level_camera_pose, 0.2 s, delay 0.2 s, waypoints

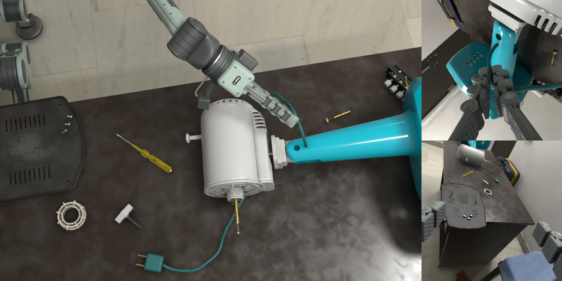R -850 1013 459, 91 31 -26, -20 -21 -96, 116. L 102 1160 440, 75 49 -44, -13 77 62, 5. Camera 1976, -4 95 32, 100 4 0
R288753365591531474480479404116 L526790360575549456487577562005

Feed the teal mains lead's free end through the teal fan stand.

L527788358570560461486565575000
